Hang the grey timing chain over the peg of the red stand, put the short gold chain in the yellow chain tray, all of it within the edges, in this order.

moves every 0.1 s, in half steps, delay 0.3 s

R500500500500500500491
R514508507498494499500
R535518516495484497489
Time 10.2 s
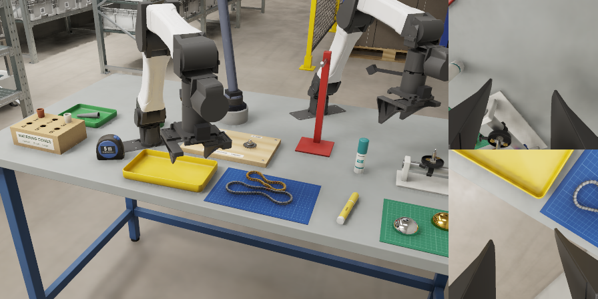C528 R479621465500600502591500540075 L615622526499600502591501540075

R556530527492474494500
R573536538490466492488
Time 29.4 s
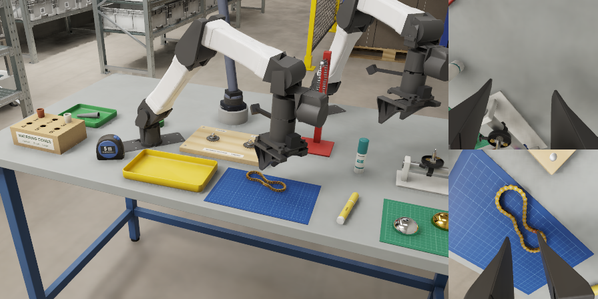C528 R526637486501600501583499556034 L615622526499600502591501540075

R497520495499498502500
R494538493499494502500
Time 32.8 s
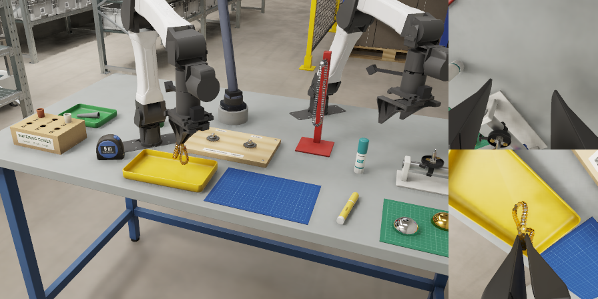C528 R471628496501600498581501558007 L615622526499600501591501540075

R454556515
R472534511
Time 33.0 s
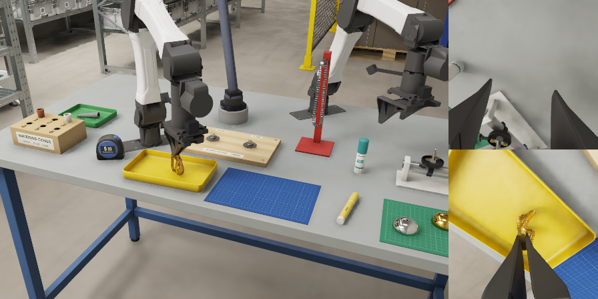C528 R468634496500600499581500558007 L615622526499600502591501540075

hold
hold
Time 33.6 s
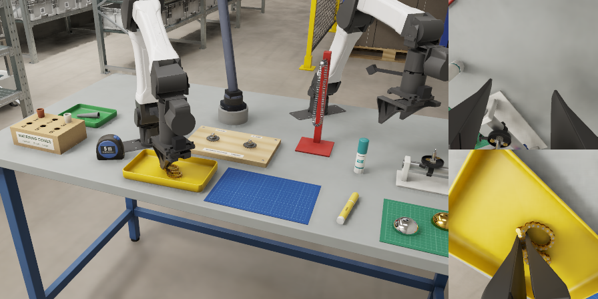C528 R460646499499600500582501558007 L615622526499600501591501540075

hold
hold
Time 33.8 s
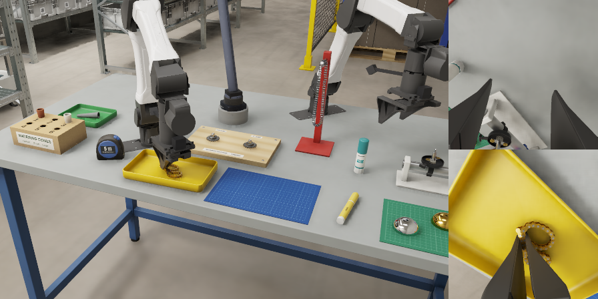C528 R460646499499600500581501558007 L615622526499600501591501540075

R499498502
R498478500
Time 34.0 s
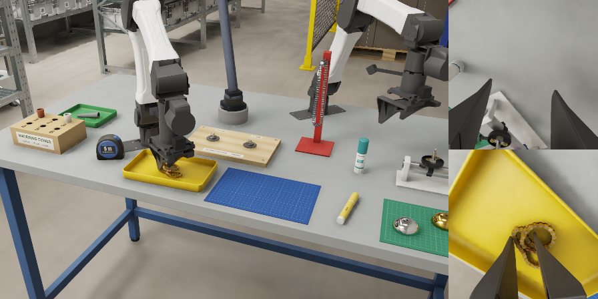C528 R460646499499600500581501558025 L615622526499600501591501540075

R500454500500500500512
R501424496500500498500
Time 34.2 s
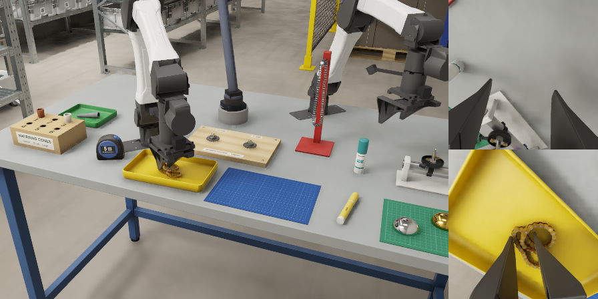C528 R460646499499600500581501558025 L615622526499600501591501540075

R501406494500500498508
R501408496
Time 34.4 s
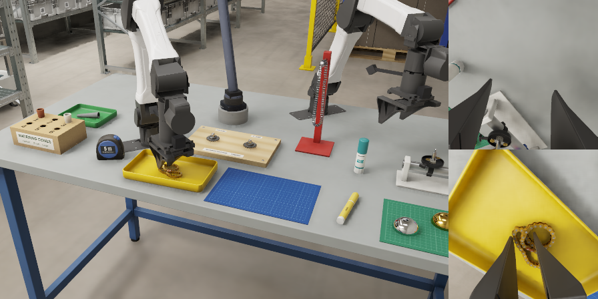C528 R460644500499600500581500558027 L615622526499600501591501540075

R500424500
R498450500
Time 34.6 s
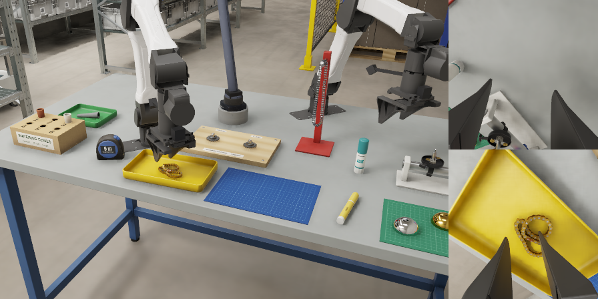C528 R460639499499600500581500558037 L615622526499600501591501540075

hold
hold
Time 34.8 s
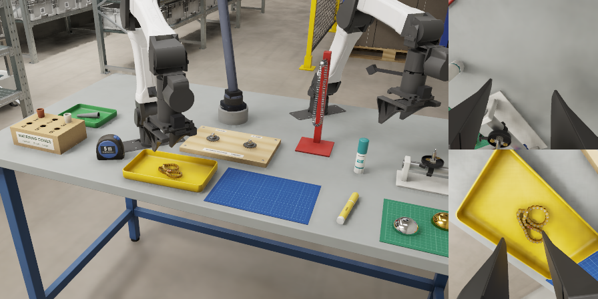C528 R460631499500600500581500558045 L615622526499600501591501540075

R502494500
hold
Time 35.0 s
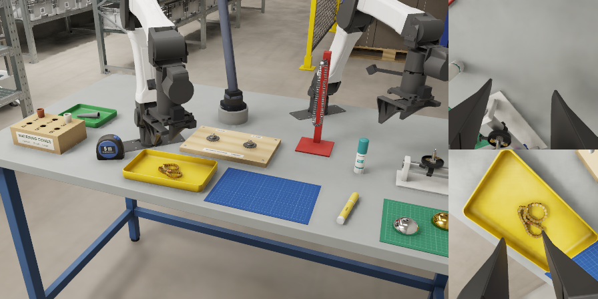C528 R460626499499600501581500558045 L615622526499600501591501540075

hold
hold
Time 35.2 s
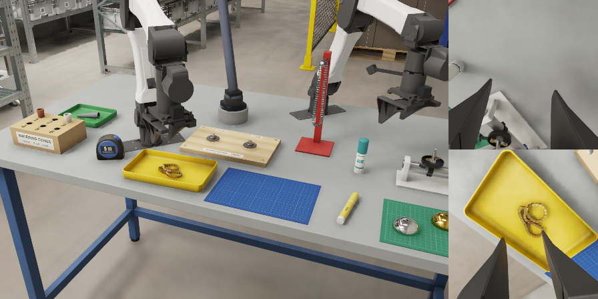C528 R460626499499600501581500558045 L615622526499600501591501540075

hold
hold
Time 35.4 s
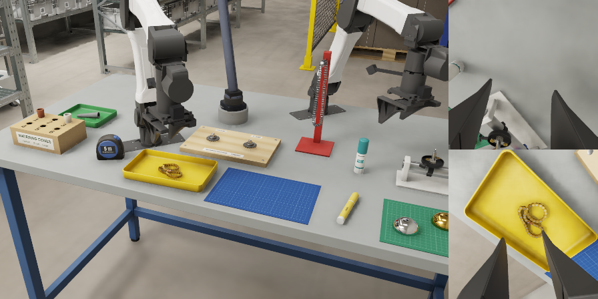C528 R460626499499600501581500559045 L615622526499600501591501540075

hold
hold
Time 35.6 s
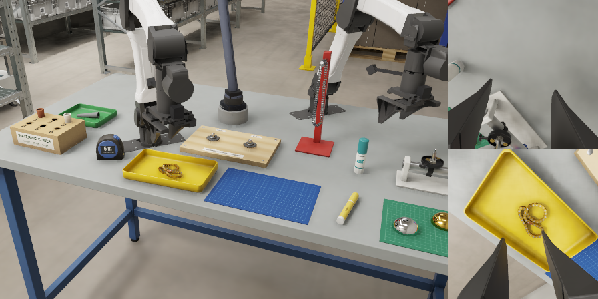C528 R460626499499600501581500558045 L615622526499600501591501540075

hold
hold
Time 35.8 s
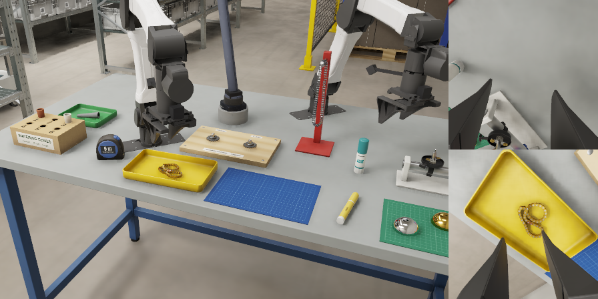C528 R460626499499600501581500558045 L615622526499600501591501540075

done
